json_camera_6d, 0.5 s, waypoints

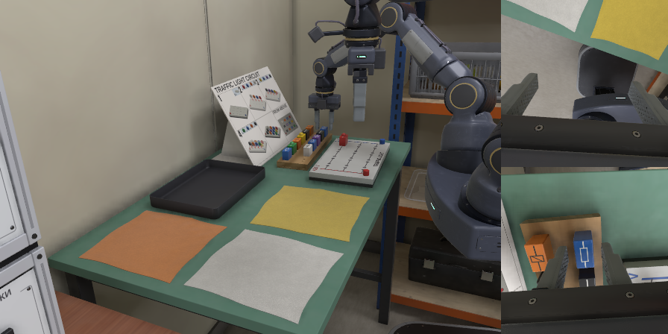R 277 -152 1695, 4 93 36, 92 10 -38, 40. L 215 -119 898, 5 93 36, 20 -37 91, 110. Base. Camera 550, -4 -93 -37
{"right": {"position": [0.277, -0.152, 1.695], "rotation": [0.391, -0.351, 0.851, 0.919, 0.104, -0.379], "gripper": 0.040}, "left": {"position": [0.215, -0.119, 0.898], "rotation": [-0.978, -0.034, 0.207, 0.205, -0.366, 0.908], "gripper": 0.110}, "base": [0.000, 0.000, 0.000]}

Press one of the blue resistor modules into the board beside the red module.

{"right": {"position": [0.277, -0.140, 1.699], "rotation": [0.391, -0.354, 0.850, 0.920, 0.108, -0.378], "gripper": 0.000}, "left": {"position": [0.215, -0.119, 0.898], "rotation": [-0.978, -0.034, 0.207, 0.205, -0.366, 0.908], "gripper": 0.110}, "base": [0.000, 0.000, 0.000]}
